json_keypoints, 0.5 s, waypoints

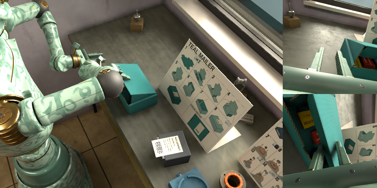R 506 -1 122, 73 1 -68, 68 0 73, 29. L 459 191 115, 96 1 -27, 1 -100 -2, 30. Base. Camera 215 -784 1116, 26 55 -80, 90 -43 0
{"right": {"points": [417.8, -2.8, 203.9, 488.8, -1.4, 104.1, 522.3, -1.4, 140.0]}, "left": {"points": [343.2, 190.0, 147.0, 459.0, 166.6, 114.4, 458.7, 216.2, 115.5]}, "base": [0.0, 0.0, 0.000]}

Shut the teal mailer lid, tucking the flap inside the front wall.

{"right": {"points": [428.6, -3.1, 211.6, 457.5, -1.8, 87.2, 530.8, -1.5, 135.0]}, "left": {"points": [343.4, 189.6, 146.7, 459.2, 166.3, 114.2, 458.8, 216.0, 115.3]}, "base": [0.1, 0.0, 0.000]}
